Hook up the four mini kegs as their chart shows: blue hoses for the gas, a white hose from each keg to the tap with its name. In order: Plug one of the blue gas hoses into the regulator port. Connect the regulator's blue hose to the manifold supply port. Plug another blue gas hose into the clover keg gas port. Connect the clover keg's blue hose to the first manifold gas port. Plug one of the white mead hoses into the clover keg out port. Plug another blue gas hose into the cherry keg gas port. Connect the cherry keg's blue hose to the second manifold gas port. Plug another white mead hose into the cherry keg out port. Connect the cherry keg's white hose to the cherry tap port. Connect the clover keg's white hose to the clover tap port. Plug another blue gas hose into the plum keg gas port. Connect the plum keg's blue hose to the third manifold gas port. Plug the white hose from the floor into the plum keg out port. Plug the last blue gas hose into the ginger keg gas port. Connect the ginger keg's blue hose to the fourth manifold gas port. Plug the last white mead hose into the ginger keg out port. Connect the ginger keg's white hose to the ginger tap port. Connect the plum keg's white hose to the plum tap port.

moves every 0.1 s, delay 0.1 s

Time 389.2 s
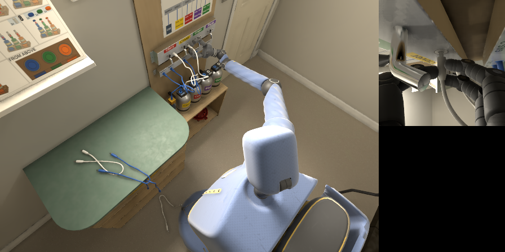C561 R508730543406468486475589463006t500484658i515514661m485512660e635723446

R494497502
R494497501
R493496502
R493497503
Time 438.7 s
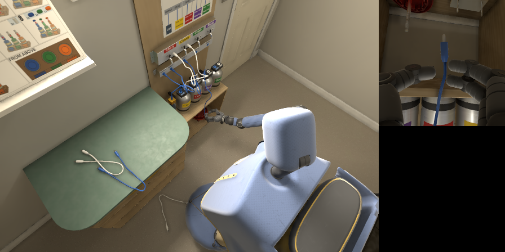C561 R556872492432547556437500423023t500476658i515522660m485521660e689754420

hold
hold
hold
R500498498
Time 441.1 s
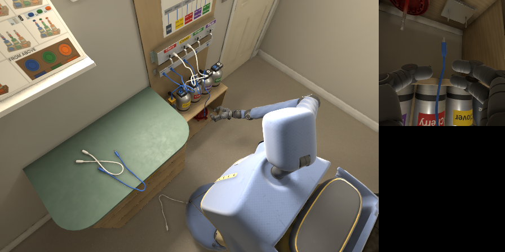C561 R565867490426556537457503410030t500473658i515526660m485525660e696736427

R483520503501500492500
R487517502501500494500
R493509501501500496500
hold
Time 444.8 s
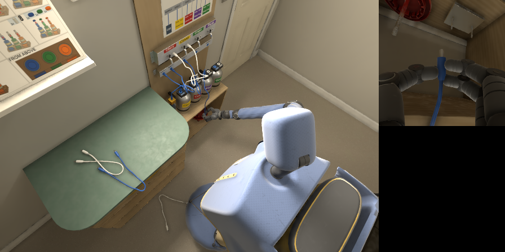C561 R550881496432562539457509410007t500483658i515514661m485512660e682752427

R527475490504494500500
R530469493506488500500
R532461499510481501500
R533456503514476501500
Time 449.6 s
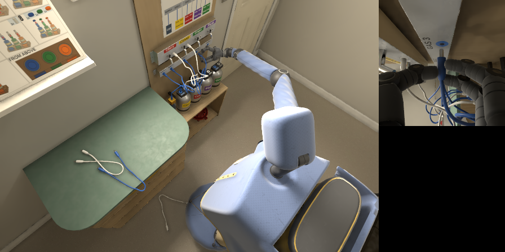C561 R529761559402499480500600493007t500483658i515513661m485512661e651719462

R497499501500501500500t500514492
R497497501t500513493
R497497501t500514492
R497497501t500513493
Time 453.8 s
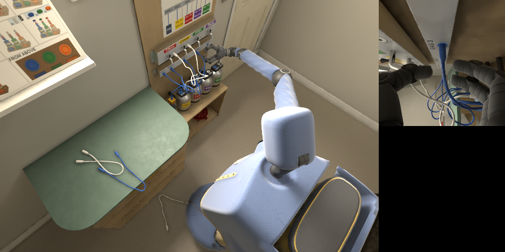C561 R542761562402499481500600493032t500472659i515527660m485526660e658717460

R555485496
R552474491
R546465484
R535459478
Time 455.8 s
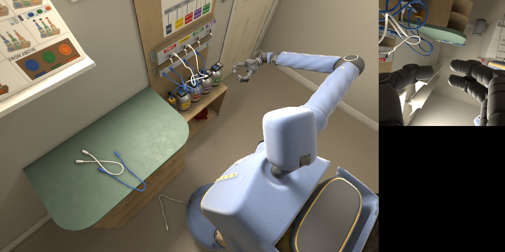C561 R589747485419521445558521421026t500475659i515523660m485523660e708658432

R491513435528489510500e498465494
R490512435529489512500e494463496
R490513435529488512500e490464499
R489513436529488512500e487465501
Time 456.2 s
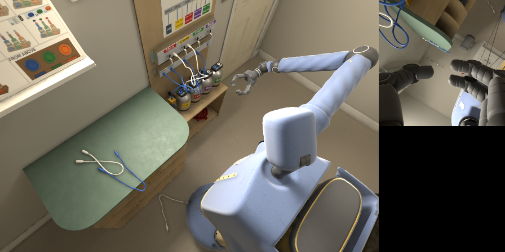C561 R586752459422529444561557445026t500475659i515523660m485523660e706642430

R489512436529487512500e485468503
R490513436528486512500
R491512439527486511500
R491510444524487510500
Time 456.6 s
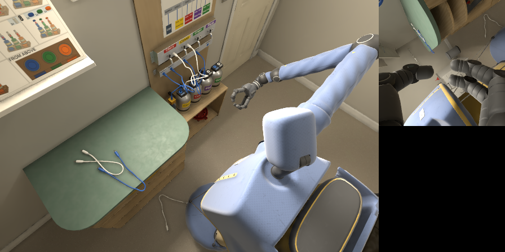C561 R582758432426537443554582484026t500474659i515523660m485523660e700629431

R493507456519490508500
R496505470513493505500
R498502485507496503500
R499501494
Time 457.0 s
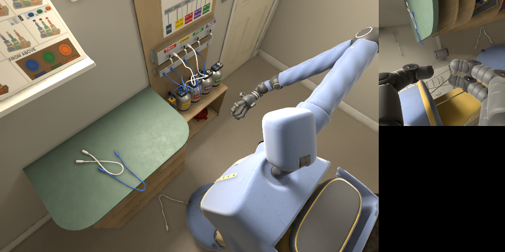C561 R580761417429543444545589511026t500474659i515523660m485523660e697625432

R500499498500500500500
hold
hold
B499503505
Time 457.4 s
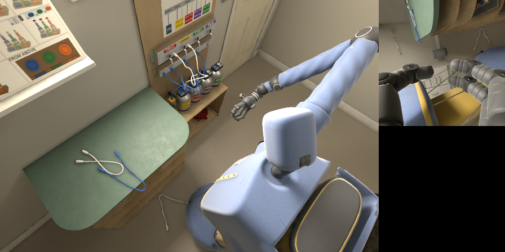C561 R580762416429543444544589511026t500474659i515523660m485523660e697625432

B496509515
B491516528
B487523541
B484530553
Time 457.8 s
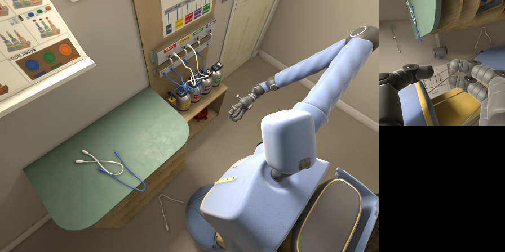C561 R573762413431542441544589513026t500474659i515523660m485523660e689625433

B481535562
B478539570
B476543576
B474545579
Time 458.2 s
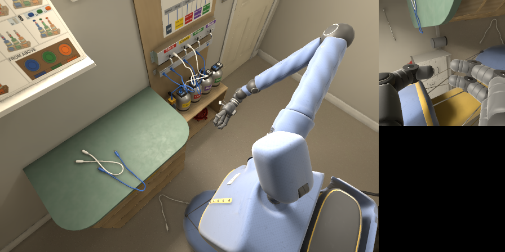C561 R542762391445543428541589521026t500474659i515523660m485523660e647625434

B474545580
B475544579
B477542575
B478538568
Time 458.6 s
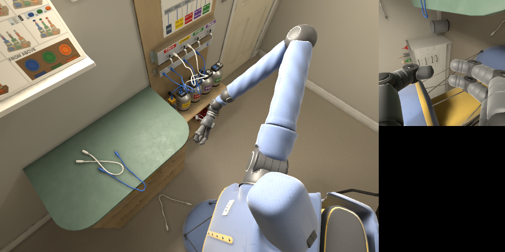C561 R513762359462543418535589530026t500474659i515523660m485523660e606625425

B481534560
B485528550
B489522538
B492514525
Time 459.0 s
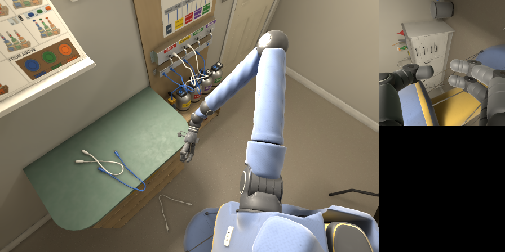C561 R499761335475543413530589535026t500474659i515523660m485523660e585625416

B496507511
R501499500
hold
hold
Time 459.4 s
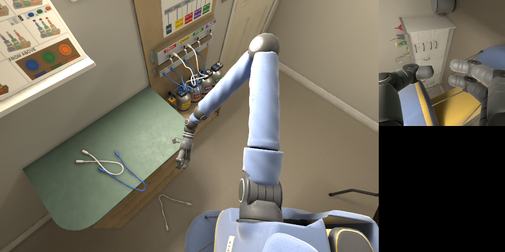C561 R495762328479543412528589536026t500474659i515523660m485523660e578626412

hold
hold
hold
hold
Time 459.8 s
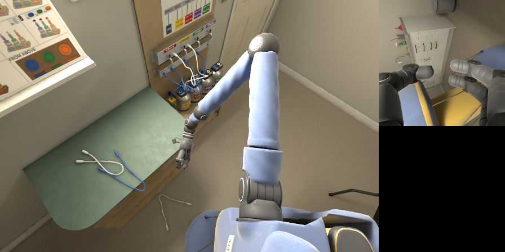C561 R495762328479543412528589536026t500474659i515523660m485523660e578625412

R500505492500503497500
R499514483499507493500
R495528475497513488500
R490541471495519484500
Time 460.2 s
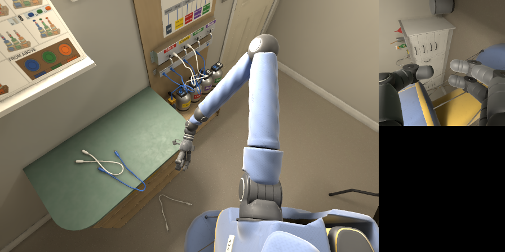C561 R495766324476543413536587533026t500474659i515523660m485523660e578633415

R488550467493522481500
R487553464493523480500
R487553464493522481500
R488552465493521483500
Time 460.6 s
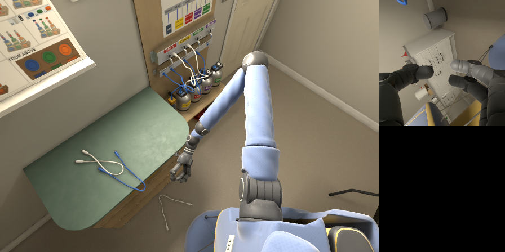C561 R489787310462543418566575509026t500474659i515523660m485523660e582667421

R489554468496519484500
R490557469500515486500
R491560472505509489500
R492562474509504491500
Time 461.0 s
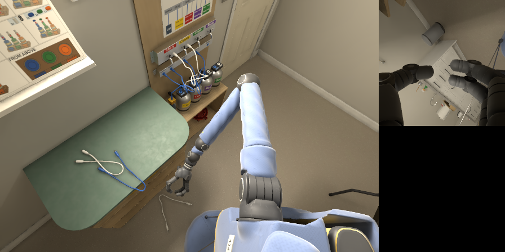C561 R484810297453548426580559488026t500474659i515523660m485523660e585701419

R492563476512501492500
R492564477514499493500
R493564477515498493500
R493564476514499492500
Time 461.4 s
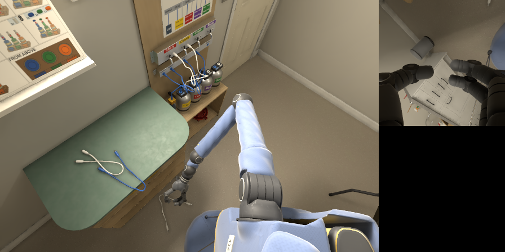C561 R481838288458563435585552496026t500474659i515523660m485523660e583732410

R493564476514499492500
R493564476514499492500
R492564477514498493500
R492564477514498493500
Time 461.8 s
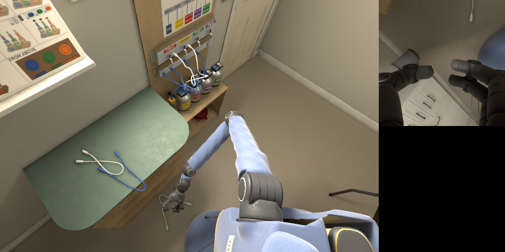C561 R478866278466578447590543507026t500474659i515523660m485523660e575758396

R492564477514498492500
R493564476514499492500
R493565476514499492500
R492565476514498492500
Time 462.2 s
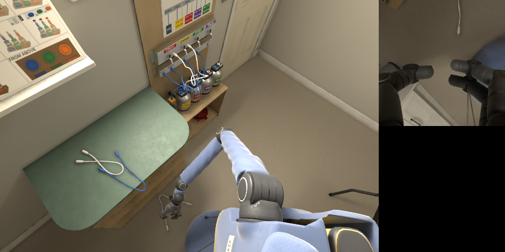C561 R475894269476589462593532516026t500474659i515523660m485523660e563779377

R492564476513498492500
R492564477513498492500
R492565477514498492500
R492565476514498493500
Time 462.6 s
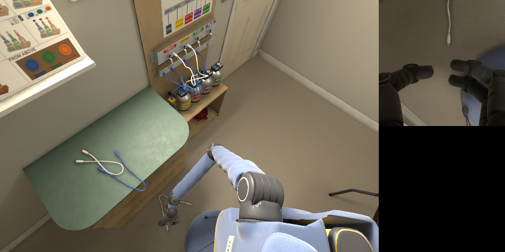C561 R472919261486596476595520523026t500474659i515523660m485523660e552791361

R492562477513498493500
R493557479512499493500
R493547483510499494500e470517441
R496534487508499496500
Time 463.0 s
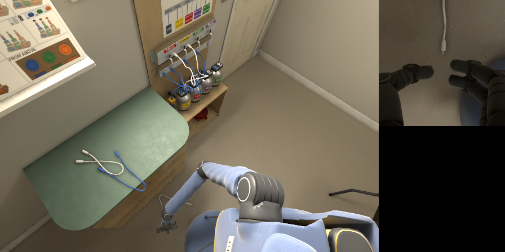C561 R469946252496600492596506528026t500474659i515523660m485523660e537803334

R498519493
R499507496502500500500
hold
R500499500
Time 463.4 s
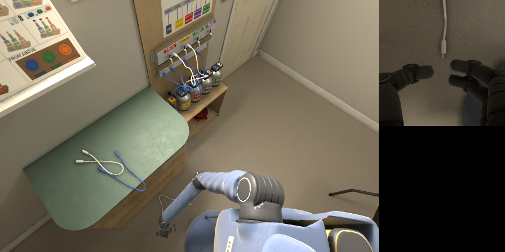C561 R468956248500600500596500529026t500474659i515523660m485523660e531806321

hold
hold
R500509504
R499522508
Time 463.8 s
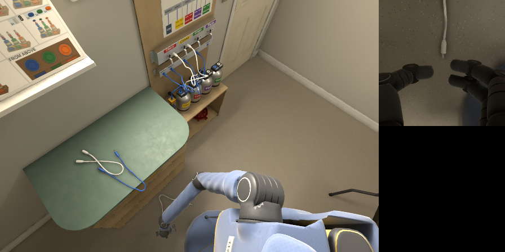C561 R468956248500600500596500529026t500474659i515523660m485523660e531806321

R498535512
R497542515501499500500t500502500m500499500
R498542515i500499500
R499537511t500501500
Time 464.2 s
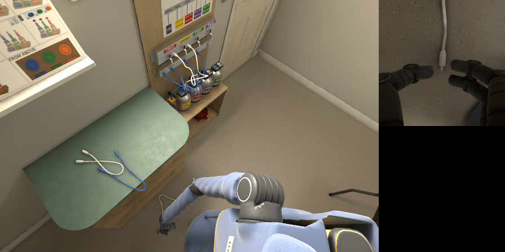C561 R467974254501600500595499530025t500476659i515523660m485523660e524807308

R500528507
R499520502
R499513501
R500509500
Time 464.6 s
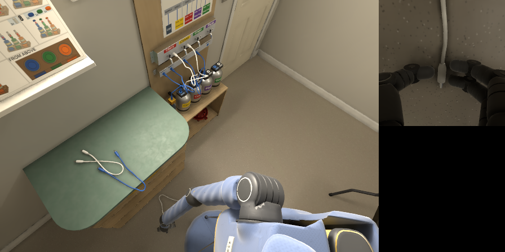C561 R467984256500600500595500530024t500476659i515522660m485522660e519807294

R501504500
hold
hold
hold
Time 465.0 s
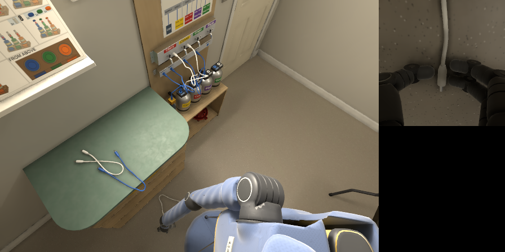C561 R467986256500600500595500530024t500476659i515522660m485522660e519807291

R500500500t500502499i500498499m500498499
R500501500t500500499i500500501m500499500
R500501500t500501500i500499500
hold
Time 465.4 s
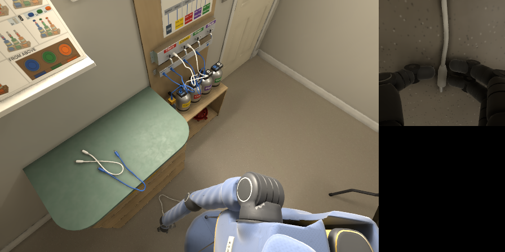C561 R467986256500600500595500530022t500477658i515522660m485521660e518807290

R500500500
R500500500
hold
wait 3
R501499500
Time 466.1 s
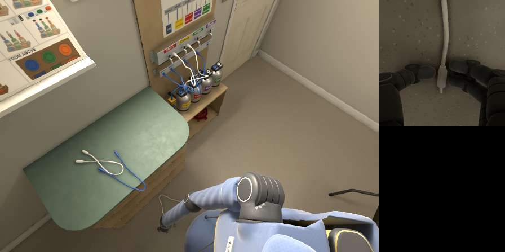C561 R467987256500600500595500530022t500477658i515521660m485521660e518807289

hold
Rt500499500
Rt500503500i500496500m500496500
Rt500504500i500495500m500495500
Ri500495500m500495500
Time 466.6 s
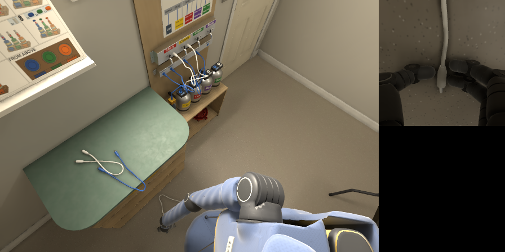C561 R467987256500600500595500530019t500478658i515519660m485520660e518807289

Rt500504500i500495500m500495500
Ri500495500m500495500
Rt500498500i500495500m500501500
R500500500i500495500m500501500
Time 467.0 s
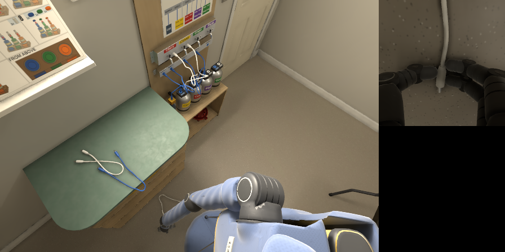C561 R467986256500600500595500530011t500481659i515514660m485516660e518807290

Rt500503499i500498499m500497499
Rt500511495i500494496m500491496
R500499500t500517491i500489493m500486493
R500498500t500518490i500487492m500485492
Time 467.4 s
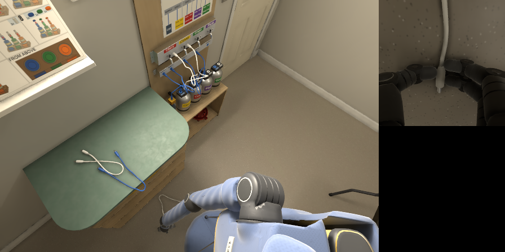C561 R467987256500600501595500530008t500482658i515512660m485514659e518807289

hold
hold
Rt500513492i500489494m500488494
Rt500511494i500490495m500489495
